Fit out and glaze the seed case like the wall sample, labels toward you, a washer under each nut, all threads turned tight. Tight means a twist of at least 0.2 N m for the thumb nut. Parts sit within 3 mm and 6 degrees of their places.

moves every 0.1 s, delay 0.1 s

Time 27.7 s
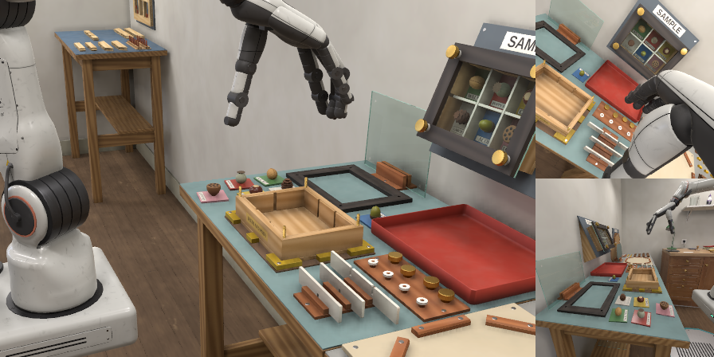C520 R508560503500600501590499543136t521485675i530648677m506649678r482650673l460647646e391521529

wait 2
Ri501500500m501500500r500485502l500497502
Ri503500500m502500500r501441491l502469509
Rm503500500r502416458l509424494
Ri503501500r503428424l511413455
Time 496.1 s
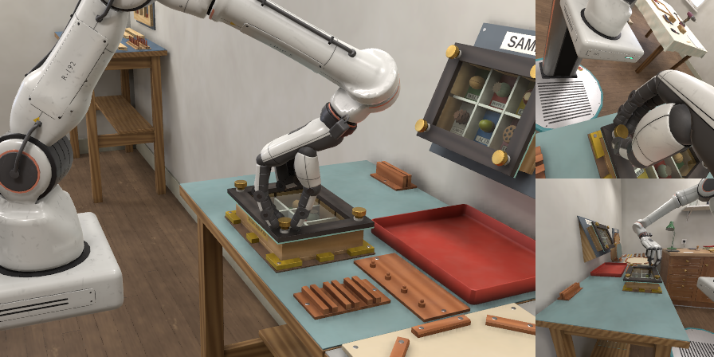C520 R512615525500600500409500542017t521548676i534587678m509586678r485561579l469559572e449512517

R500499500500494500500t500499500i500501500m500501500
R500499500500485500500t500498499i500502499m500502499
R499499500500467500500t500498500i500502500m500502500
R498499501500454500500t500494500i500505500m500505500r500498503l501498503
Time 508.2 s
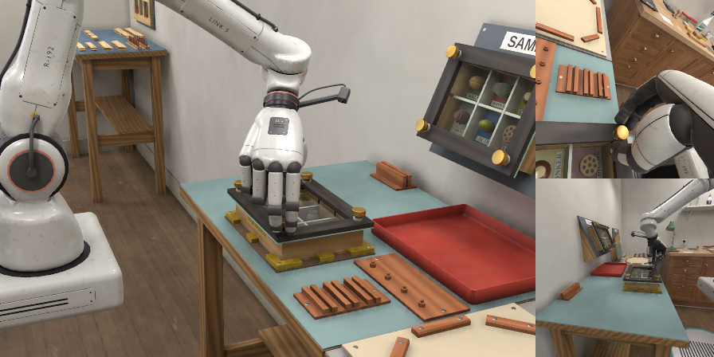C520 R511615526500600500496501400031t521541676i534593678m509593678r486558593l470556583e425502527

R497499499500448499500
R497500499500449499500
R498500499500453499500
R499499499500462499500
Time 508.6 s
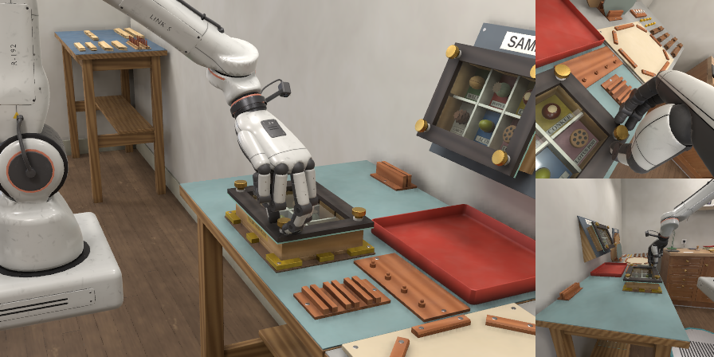C520 R510615526499600500567501426031t521541676i534593678m509593678r486558594l470555585e403498519

R499499499501468499500
R499499499501472499500
R500499498501480498500
R500499498501492499500
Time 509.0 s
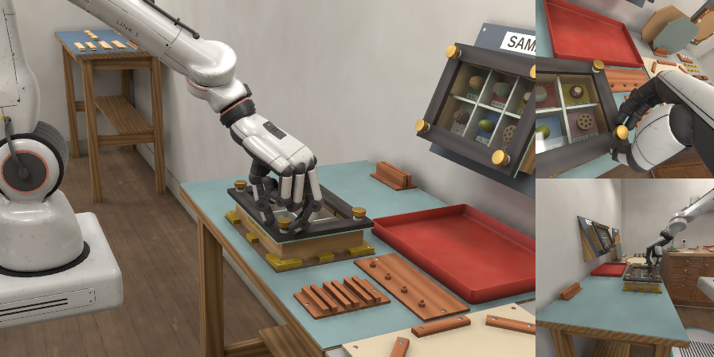C520 R510615525500600500594500466031t521541676i534593678m509593678r486558594l470555585e390499516

R500499499501498499500
hold
hold
Ri500499500m500499500
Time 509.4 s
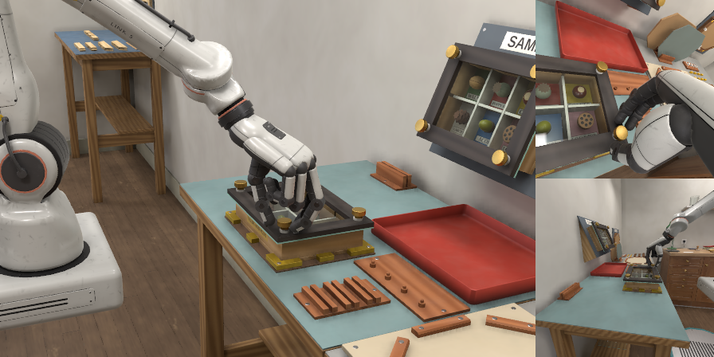C520 R510615525501600500595499470031t521541676i534593678m509593678r486558594l470555585e388499516

R500500500500501500500t500504501i500494500m500495500
R500501500500502500500m500495500
R499501500500503500500t500504500i500494500m500495500
R499500500500503500500i500499500m500499500
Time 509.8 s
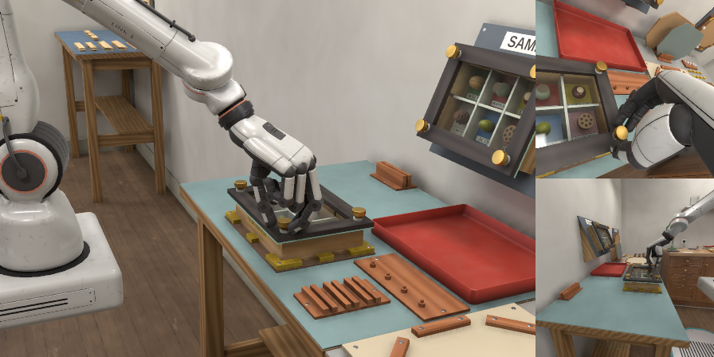C520 R510615525501600501595499468023t521544677i534588678m509588678r486558594l470555585e389499516

R500499500500505500500t501507498i500496499m500497499r500500499l501501499
R500500500500510501500t501513496i499493497m500494497r500500496l501501497
R499500501500521501500t502520494i498489497m499490496l501501496
R499499501500532500500t502520494i498489497m499490496r500500496
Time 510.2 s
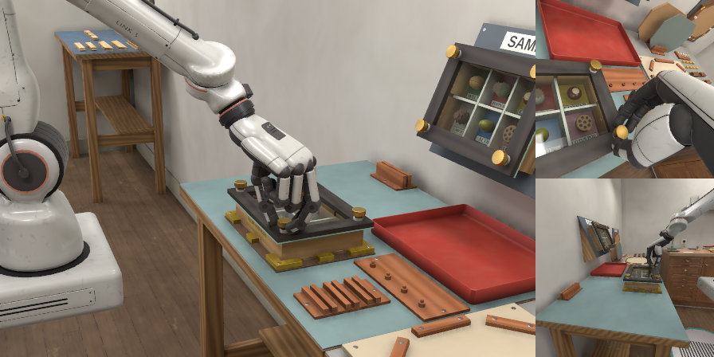C520 R510615525500600501589500455017t521548676i534586678m509587677r486558591l470556583e390499516

R500499501499539500500r500500496l501501496
R501499501499546500500i498488496r500500496
R501499501500550501500r500501496l501501497
R501499501500551501500r499501496l500501497
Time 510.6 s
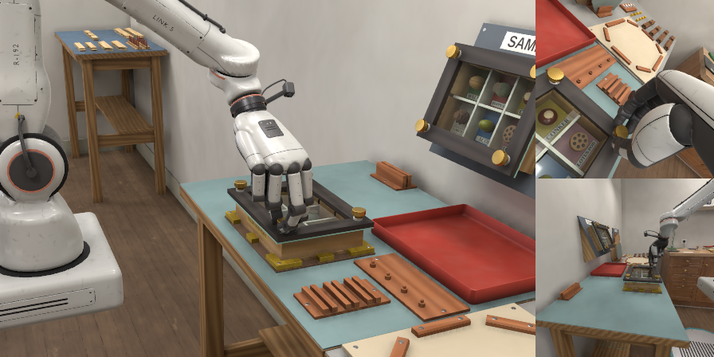C520 R510615526502600501545500411015t521549676i534586678m508585677r486558586l470557578e404498519

R502499500500551501500
R502499500500552501500t503517494i497490496m500493497r499501496l500501497
R501499499501551502500
R501499499501551501500t503516495r500501497l500501497
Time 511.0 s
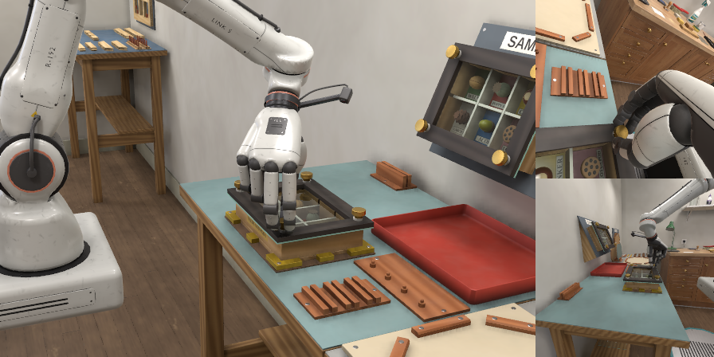C520 R511615526502600500468500405015t521549676i534586678m508585677r486559582l469558575e426502527

R501499499501551501500t503518494i498489496m500492497r500502498
R501499499501552501500
R501499498502552500500
R501499498502552500500
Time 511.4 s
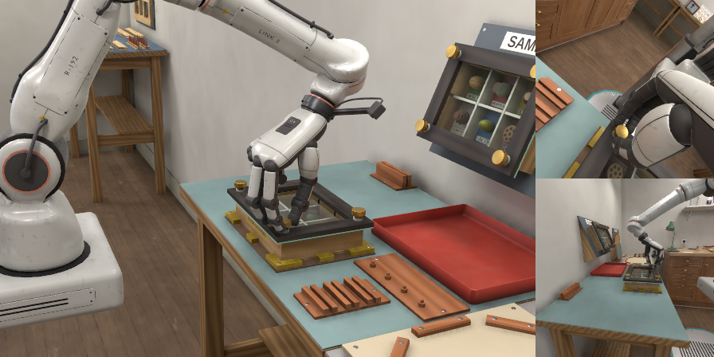C520 R511615526501600499410500456015t521549676i534586678m508585677r486560580l469559573e444509527

R500499498502551500500
R500499498502551500500
R500499498502543499500
R500498499502523499500
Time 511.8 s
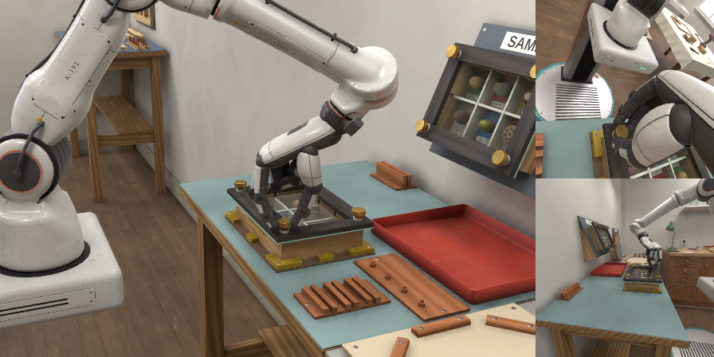C520 R511615525500600499405500530015t521549676i534586678m508585677r486560580l469559572e450512520

hold
Rt502517495m500493497r499501499
Rt502513496i498491497m500495498
Rt501508498i499494499m500497499r500501499
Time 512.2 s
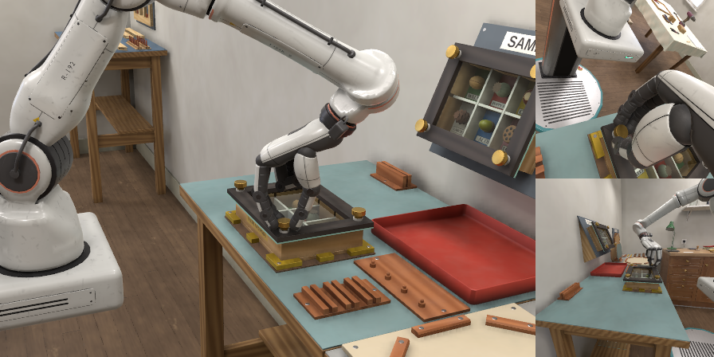C520 R511615525500600500409500542015t521549676i534586678m508585677r485561580l469559572e448512517

R500498500500499500500t500501500i500499500m500499500r501500500
R499498500500497500500t500499500i500501500m500501500
R499499500500494499500t500499500
R499499500500485499500t500498499i500502499m500502499
R499499500500467500500t500498500i500502500m500502500
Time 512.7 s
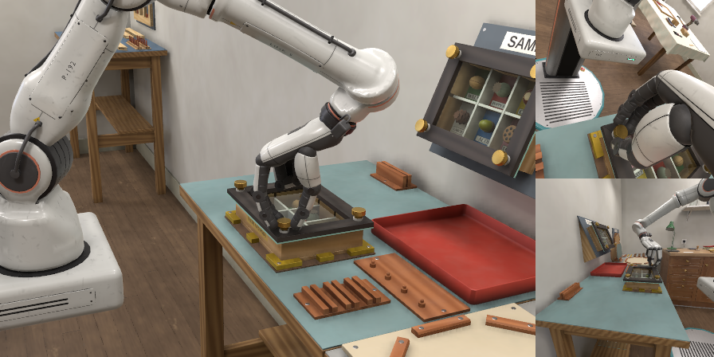C520 R511615525501600501407500537019t521547676i534588678m508587678r487561580l469559572e448511518

R499499501499453500500t500495500i500505500m500505500r500498503l501498503
R499500502499449500500t500495501i499504500m501505500r499499505l500498505
R498500501499449500500t500495501i499502500m501504500r500496507l501496506
R498499501498449500500r499498509l501498507
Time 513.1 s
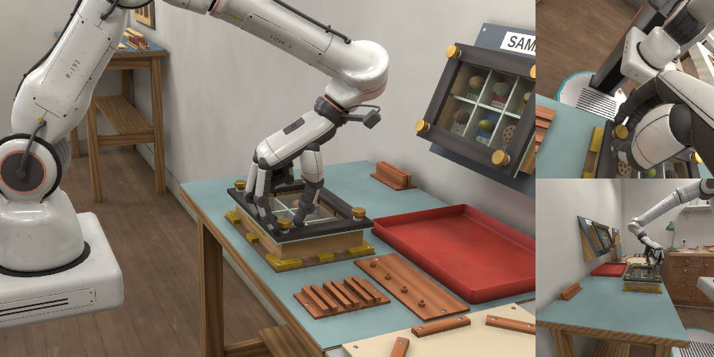C520 R511615525501600502403502476028t521543676i534593678m508592677r486559582l469558575e447511524

R498499501498448500500l500500505
R498499501499447500500r499501505l500501504
R497499500499448500500r500500503l501500503
R497499500499448500500l501500502
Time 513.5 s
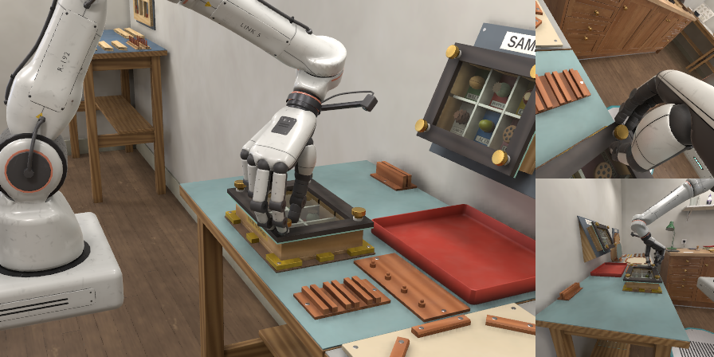C520 R511615526501600501449501414031t521540677i533593678m509593677r486557591l469556582e435505528

R498499500499448499500l501499502
R498499499499448499500r500500501l500500501
R497499499500449499500
R497499499500450499500
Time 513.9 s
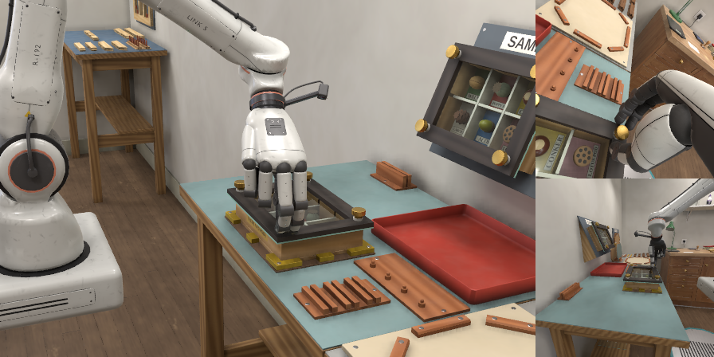C520 R511615526500600500526500403031t521540677i533593678m509593677r486557594l470555585e414499523

R497499498500453499500
R498499498500461499500
R499500499501469499500
R500500499501471499500
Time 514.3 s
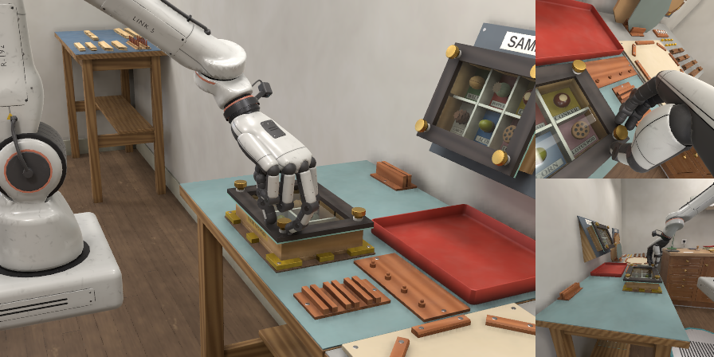C520 R510615525500600500582500442031t521540677i533593678m509593677r486557594l469556585e395499516

R500499498501479499500
hold
R500499499500499499500
R500500499500500499500
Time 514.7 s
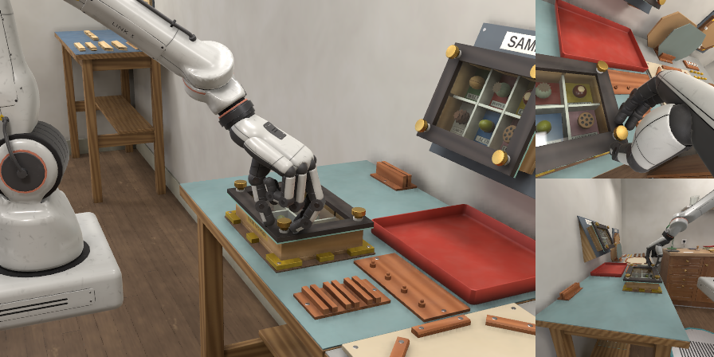C520 R510615525500600500595500469031t521540677i533593678m509593677r486557594l469556585e389499516

hold
Rt500501500
R500500500500501500500t500505500i500495500m500496500
R499501500500502500500
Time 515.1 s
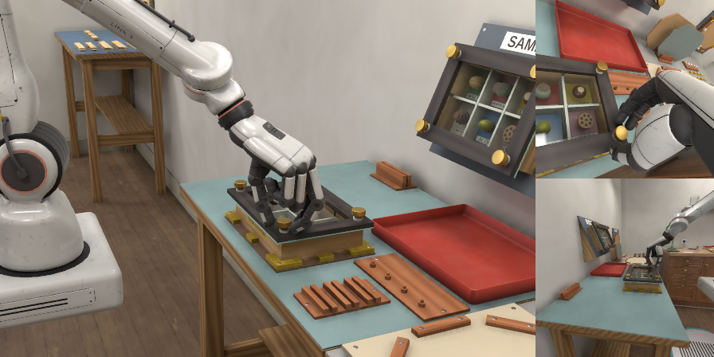C520 R510615525501600500595499469031t521540677i533593678m509593677r486557594l469556585e388499516

R499501500500502500500t500505500i500495500m500496500
R500500500500502500500t500504500i500495500m500496500
R500500500500504500500m500496500
R499500500500507500500t500501499i500499499m500501500
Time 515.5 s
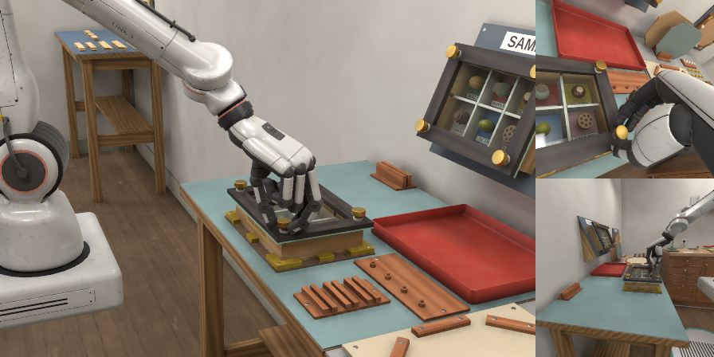C520 R510615525501600500594499467021t521546677i534587678m509588678r486557594l469556585e389499516

R499500501500516500500t501508498i499497499m500498499r500500498l501500498
R500500501500528500500t502515495i499493497m499495497r500500496l501501496
R500499501500536500500t503520494i498489497m499490496r500500496
R500499501500543501500i498489496r500500496l501501496
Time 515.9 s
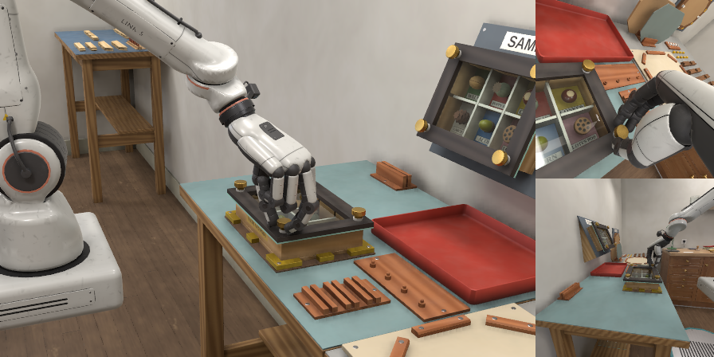C520 R510615526501600501582499443018t521549676i534587678m509588677r486557592l470556583e394499516

R501499501500548501500t502519494i498488496m500491497r500500496l501501497
R502499501500551501500r500500496l501501497
R502499500500551501500r500501496l500501497
R502499500500552502500r500501496l500501497
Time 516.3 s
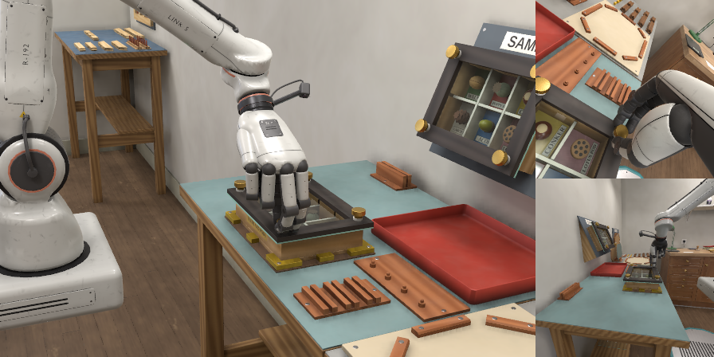C520 R510615526502600501526500403015t521549676i534586678m509586677r486557587l470557578e413499523

R502499500500552502500
R501499499501551501500t503519494m500493497r500501496l500501497
R501499499501552501500
R501499498501551501500
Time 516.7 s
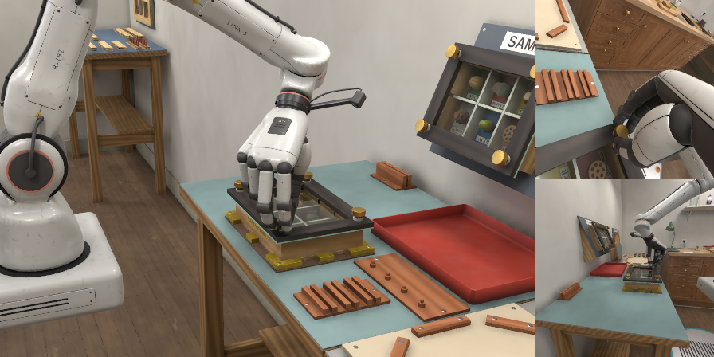C520 R511615526502600499449500414015t521549676i535586678m509586677r486558583l469558575e434505529

R501499498502551500500t503518494i497489497r499502498l500501498
R500499498502552500500
R500499498502551500500
R500499498502550500500t503517495i498490497m500494498r500502499
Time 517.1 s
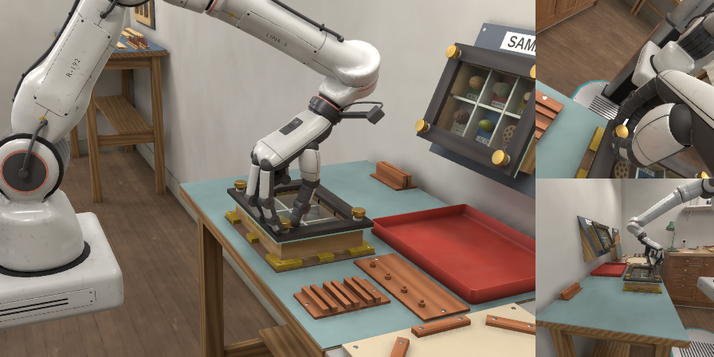C520 R511615525501600499403501476016t521549676i534586678m509586677r486560580l469560572e448511525

R500499498502548499500t503516495
R500498498502533499500t503515495
Rm500495498
Rt503514496i498491497
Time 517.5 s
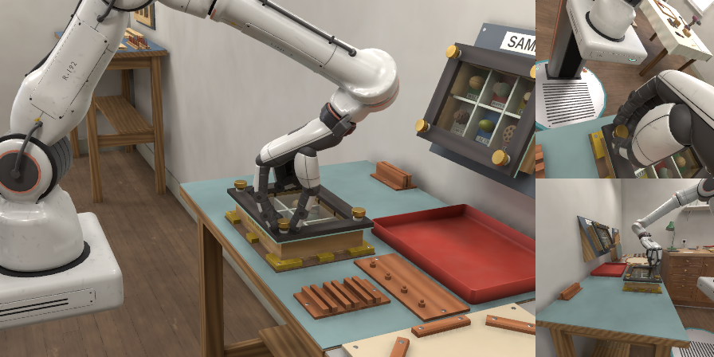C520 R511615525500600499409500541016t521549676i534586678m509586677r486561579l469560572e449512518

R500499500501500499500t503511497i498492497m500496498
Rt502509498i498493498m500497499
hold
Rt501508498i498494498
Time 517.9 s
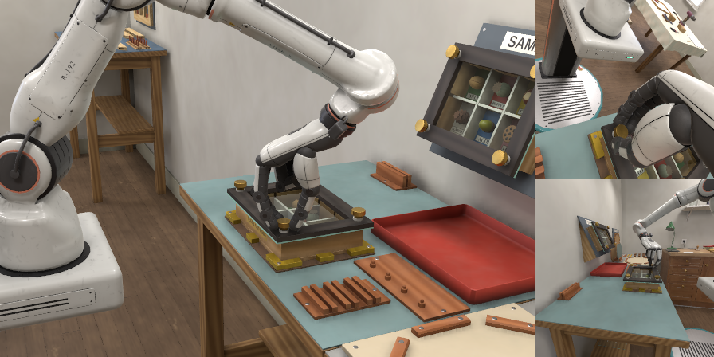C520 R511615525500600500409500542016t521549676i534587678m509586677r486561579l469560572e448512517

R499499500500499500500t501503499i500497499m500499499
R499498500500498500500t500499500i500500499m500500499
R499498500500495500500t500499500i500501500m500501500
R499499500500490500500t500498500i500502500m500502500
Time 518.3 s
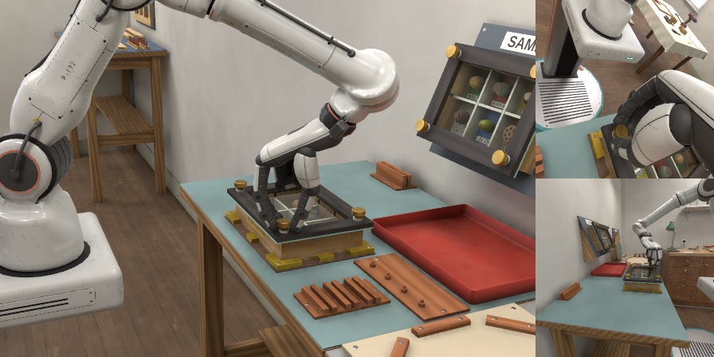C520 R511615525500600500408500540019t521548676i534588678m509587677r486561579l469560572e448512517

R499499500500475499500t500498500i500502500m500502500
R499500501500458499500t500494500i500505500m500505500r500499501l500499501
R499500502499450500500m500506500r500498506l501498505
R498500502499448501500i499502500m500504501r500498505l501496506
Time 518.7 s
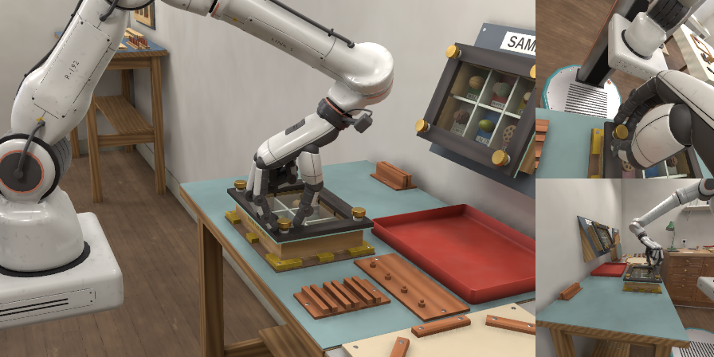C520 R511615525502600501400502494027t521543677i534592678m509591677r486561580l468559572e449512521

R498499501499447500500t500498500m500500501r500498509l501497508
R498499500498448500500r500499506l500500505
R498499501498448500500m500499500r500500505l500500504
R498499501499448500500r500500503l501500502
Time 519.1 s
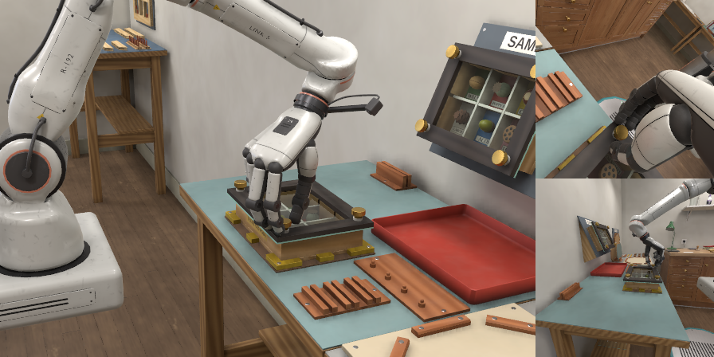C520 R511615526501600501435501424031t521541676i533593678m509593678r486558589l469557581e440508528

R497499500499448500500r500500503l501500502
R497499499499448499500l501500502
R498499500500449499500r500499502
R498499500500449499500l500499501
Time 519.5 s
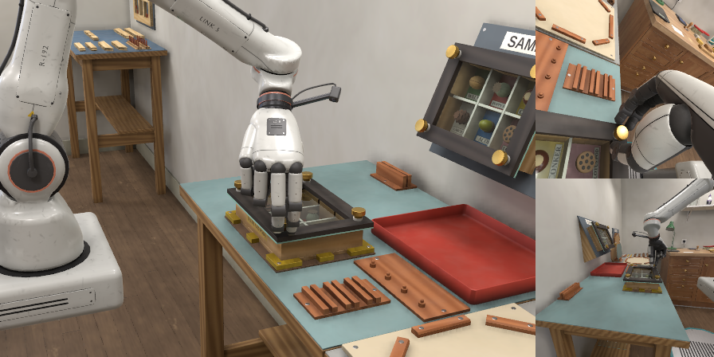C520 R511615526500600501508501400031t521541676i533593678m509593678r486558593l470556583e422501526

R498499499500449499500l500499501
R497499498500451499500
R498499498500458499500
R498499499500466499500
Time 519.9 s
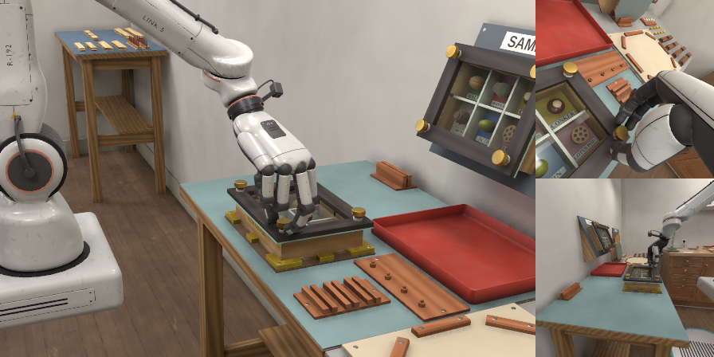C520 R510615526499600500574500433031t521541676i533593678m509593678r486557594l469555585e400498518

R499500499501470499500
R499500499501475499500
R500499498501487499500
R500498499501496499500
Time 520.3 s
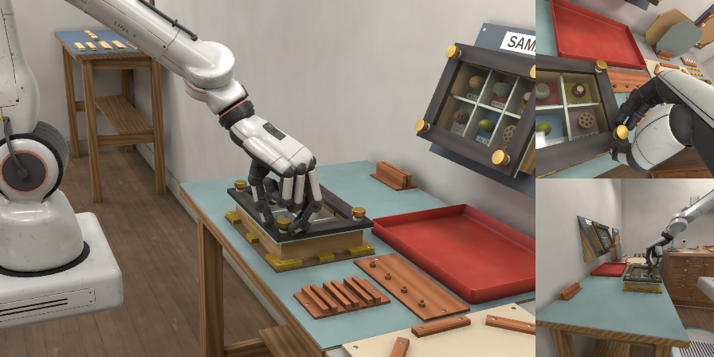C520 R510615525500600500595500468031t521541676i533593678m509593678r486557594l469555585e390499516

hold
R500500499
Rt500504500i500496500m500496500
R500501500500502500500t500505500i500495500m500495500
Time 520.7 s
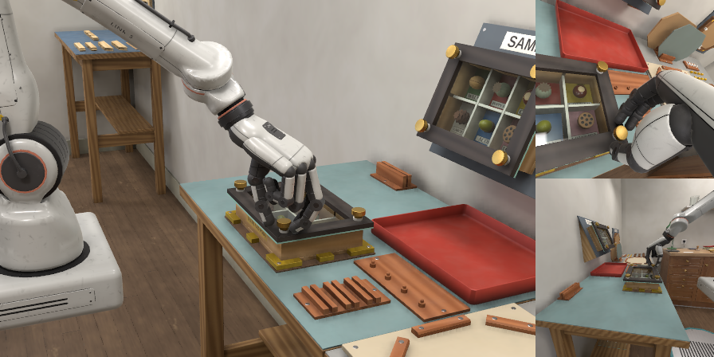C520 R510615525500600500595500470031t521541676i533593678m509593678r486557594l469555585e388499516

Ri500495500m500495500
R499500500500502500500t500504500i500495500m500495500
R499500500500504500500t500501500i500499500m500499500
R499500500500506500500t501506498i500496498m500497498r500500498l501500498
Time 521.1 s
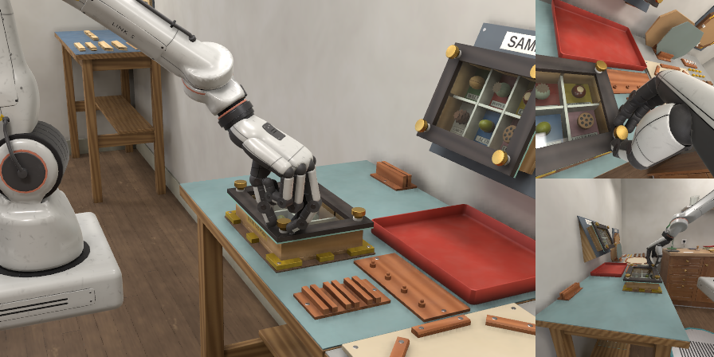C520 R510615525500600500594500466020t521546677i534587679m509587678r486557594l469555585e389499516

R499500500500511500500t501514495i499493497m500493496r500500496l501501496
R499500501500524500500t502520493i498489496m499490495r500500496
R500499501500534500500r500500496l501501496
R501499501499540500500t502517495r500500496l501501496
